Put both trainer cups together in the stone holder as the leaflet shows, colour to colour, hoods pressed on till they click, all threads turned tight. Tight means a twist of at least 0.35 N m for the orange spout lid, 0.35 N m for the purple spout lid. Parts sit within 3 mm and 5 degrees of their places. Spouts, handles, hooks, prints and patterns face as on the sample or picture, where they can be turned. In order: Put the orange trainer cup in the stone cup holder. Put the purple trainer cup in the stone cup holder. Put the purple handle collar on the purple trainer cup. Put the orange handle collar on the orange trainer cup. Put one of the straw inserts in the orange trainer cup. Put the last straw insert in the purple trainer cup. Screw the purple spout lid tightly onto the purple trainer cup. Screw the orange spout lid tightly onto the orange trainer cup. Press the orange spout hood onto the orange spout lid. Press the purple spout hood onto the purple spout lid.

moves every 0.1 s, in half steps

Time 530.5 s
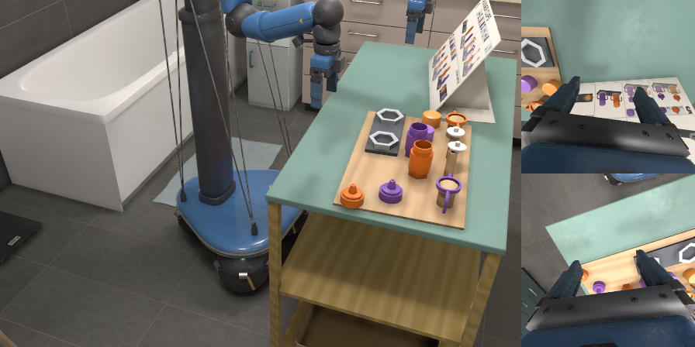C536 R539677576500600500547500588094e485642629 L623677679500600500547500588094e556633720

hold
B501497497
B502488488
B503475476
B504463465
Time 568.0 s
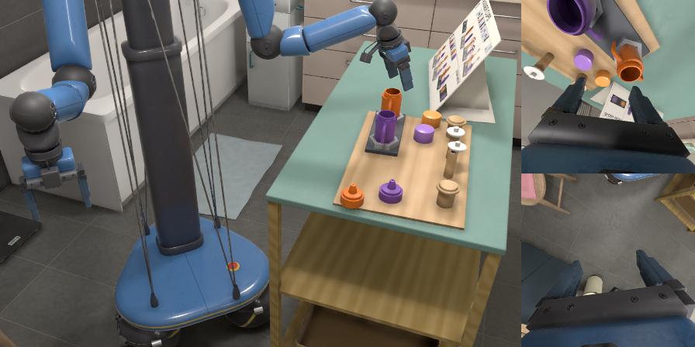C536 R393685471500600500593500537094e386649547 L600685613535593511471500596078e503651613

L531514404498508504500
L539522406498508504500
L550522410498506504500
L558520418498506504500
L565520425497508503500
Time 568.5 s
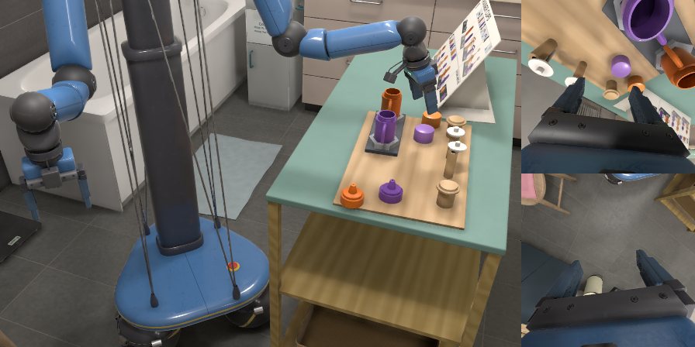C536 R393685471500600500593500537094e386649547 L614691586531595508478499598078e518646605

L570520429497508503500
L570518436498508504500
L557514452
L538508470497504501500
L519502486
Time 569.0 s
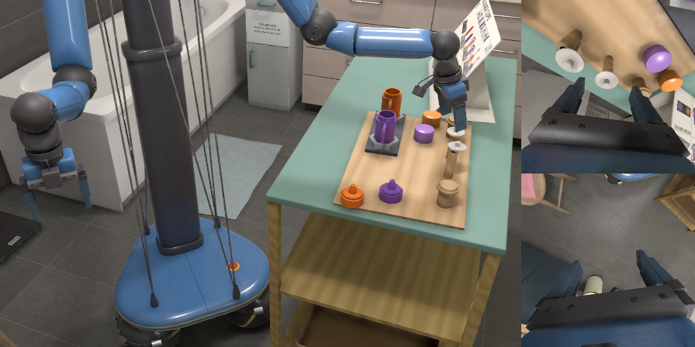C536 R393685471500600500593500537094e386649547 L628695573529596505483500599078e536635596

hold
hold
L499500502
L502502501500500500460
L506514500500500500460
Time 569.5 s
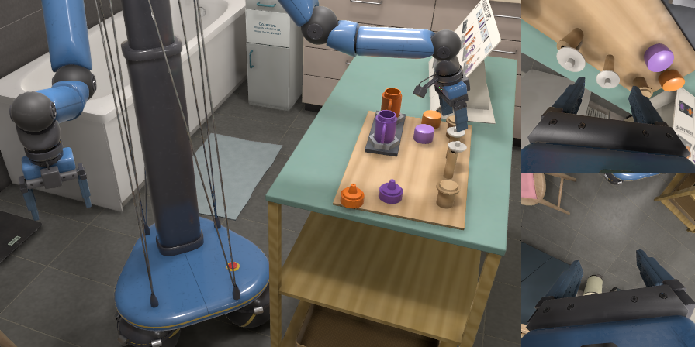C536 R393685471500600500593500537094e386649547 L629695572529596504484500599078e537634596

L508524501500500500460
L508528501
L508524501500500500464
L506514502
hold
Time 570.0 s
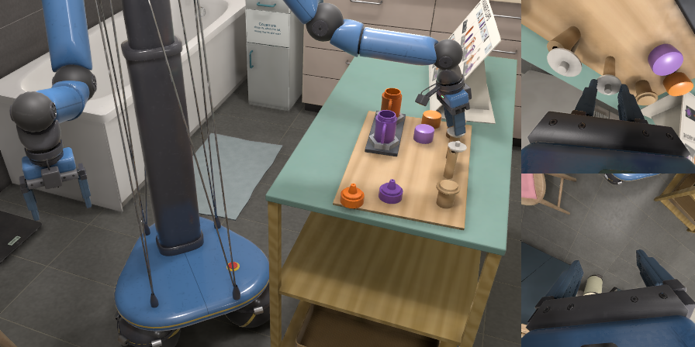C536 R393685471500600500593500537094e386649547 L631701573529596505484500599038e540632595

hold
hold
hold
hold
L500500500500500500479
hold
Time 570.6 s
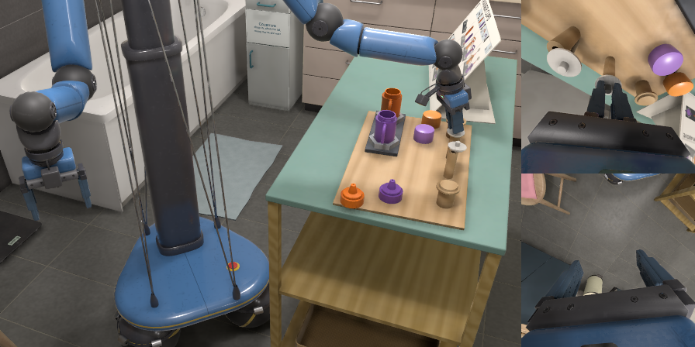C536 R393685471500600500593500537094e386649547 L631701573529596505484500599012e540632596

hold
L500498500500500500497
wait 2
L500488500
L499470502
L497448501
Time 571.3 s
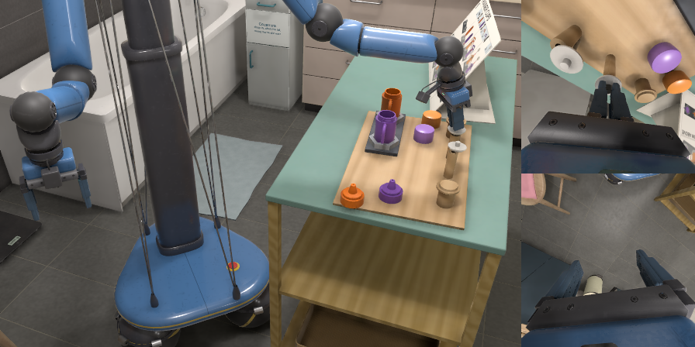C536 R393685471500600500593500537094e386649547 L631698573529596505484500599011e539632596

L498424499
L497416503500498500500
L493430512500496500500
L480454533502494501500
L465474559502490501500
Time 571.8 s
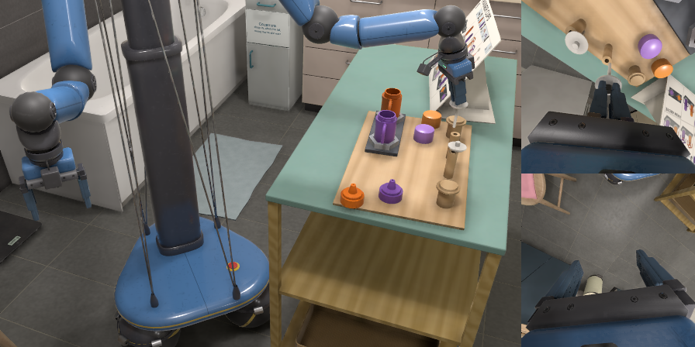C536 R393685471500600500593500537094e386649547 L629680576529596506481500598011e536635597

L453486578500486500500
L445488586500486500500
L442488589500486500500
L444488589499486502500
L445488587501484503500
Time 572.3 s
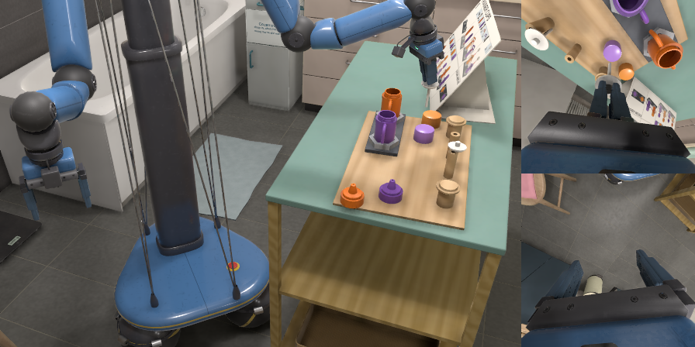C536 R393685471500600500593500537094e386649547 L614676599528596509469501595011e523644607

L445490587502484501500
L445490587500486500500
L445490586500486500500
L456502570502488501500
L472518547502492501500
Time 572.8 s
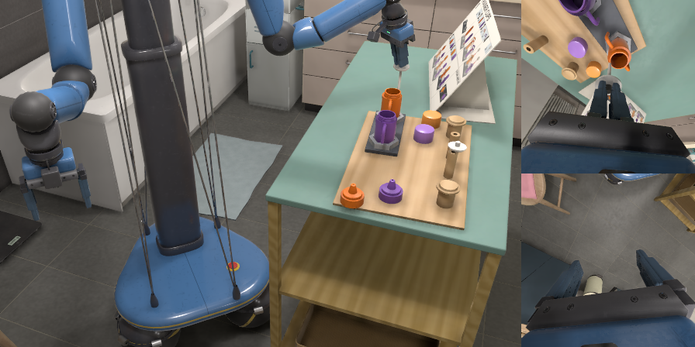C536 R393685471500600500593500537094e386649547 L599674621526596512456500590011e510649614

L486542524502494501500
L494570508
L500576500
L500560500
L500536500
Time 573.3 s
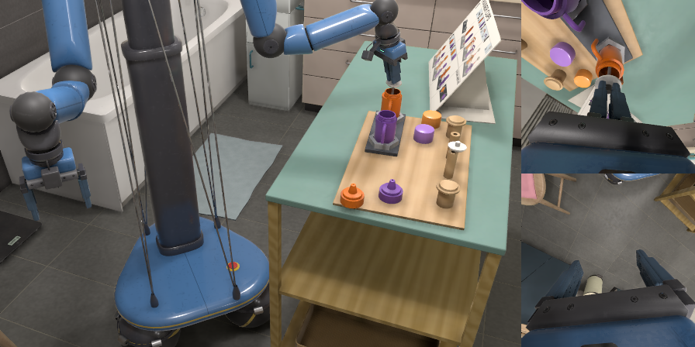C536 R393685471500600500593500537094e386649547 L597690624526596514454499589011e504651615

hold
hold
L500498500
L500500500
L500504500
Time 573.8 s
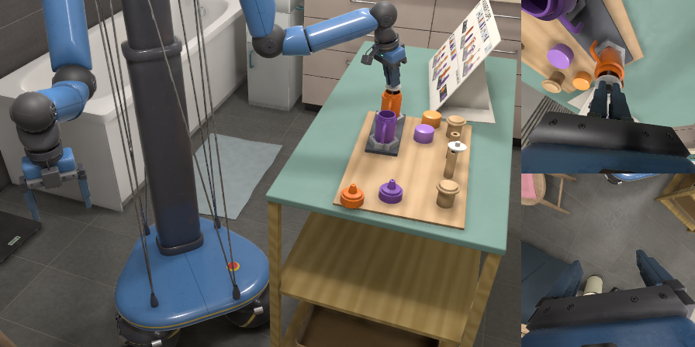C536 R393685471500600500593500537094e386649547 L597692624526596514454500589011e504651615

L500508500
L500514500
L499518502
L499514502
L500506500498500499500
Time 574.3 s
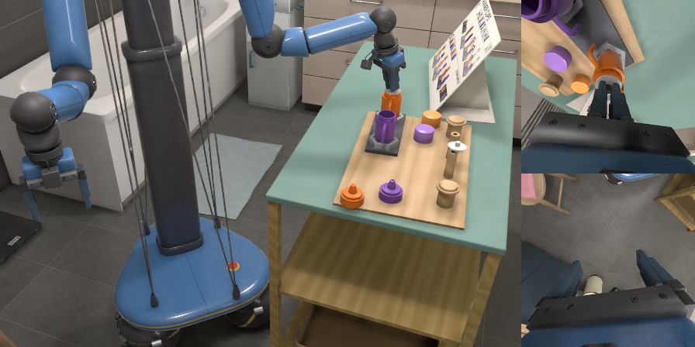C536 R393685471500600500593500537094e386649547 L597695625526596514454500589011e503651615

hold
hold
L500498500500500500519
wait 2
L500500500
hold
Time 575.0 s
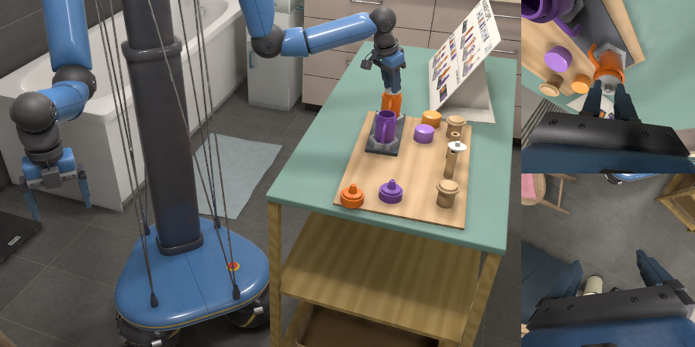C536 R393685471500600500593500537094e386649547 L597695624526596513454500589030e503651615

hold
L500496500
L501478498
L504458491502502496500
L514450467502504494500
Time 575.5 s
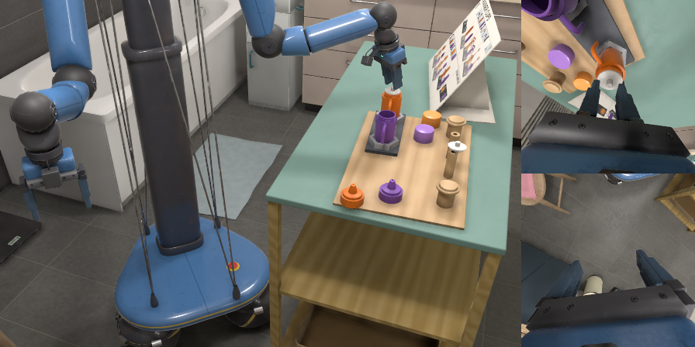C536 R393685471500600500593500537094e386649547 L598691624527595513454500589030e503651615

L523452438503506493500
L531470415503506493500
L534494402501506492500
L538510397502508490500
L538518397502508490500
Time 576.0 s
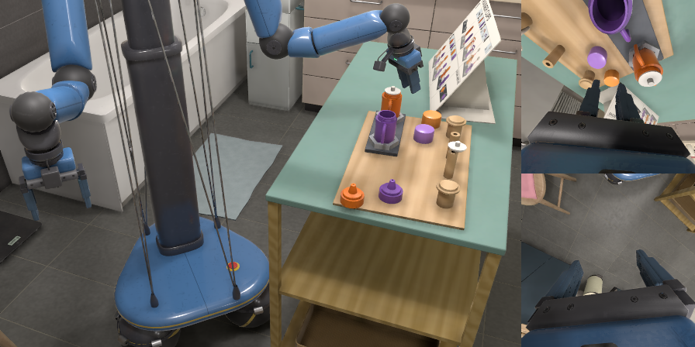C536 R393685471500600500593500537094e386649547 L606685600535592514460501592030e510649609

L536520398502508490500
L536518398502508490500
L536520396500506489500
L536520396500506489500
L536520398502508490500
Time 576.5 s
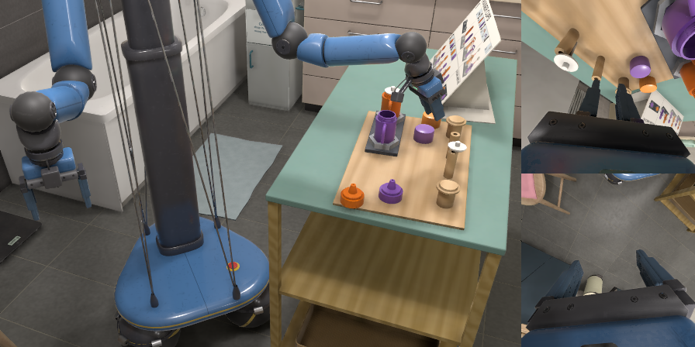C536 R393685471500600500593500537094e386649547 L617691572545588514466503594030e519645598

L535518404501508492500
L527514425499506493500
L519510447499504493500
L508504475
L502498494
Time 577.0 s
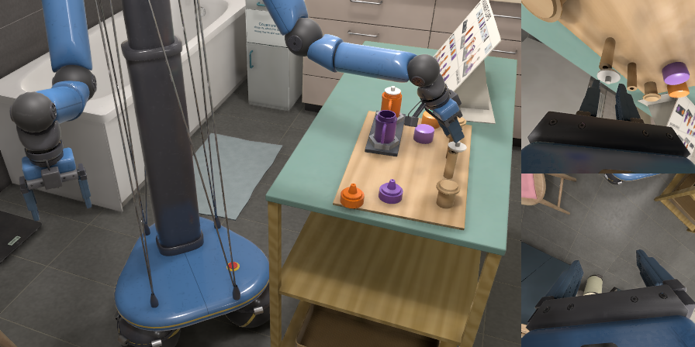C536 R393685471500600500593500537094e386649547 L624694553551585512470504595030e526639588

hold
L499500502
hold
hold
hold
L502502501
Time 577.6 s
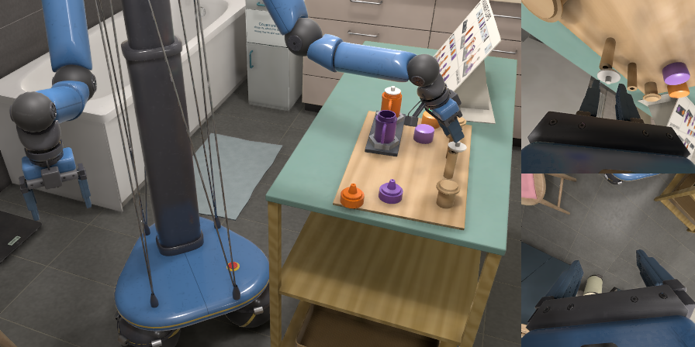C536 R393685471500600500593500537094e386649547 L623694553551585512471504595030e526639589

hold
hold
L500498500
hold
L502506501
L510516502
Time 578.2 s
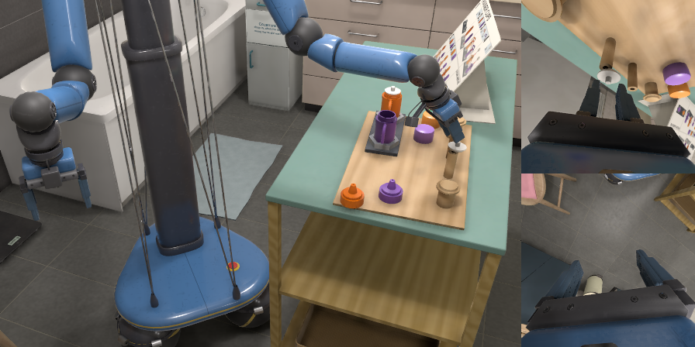C536 R393685471500600500593500537094e386649547 L624695554551585512471504595030e526639588

L516524504502500501500
L516524504
L510516502
L504506502
hold
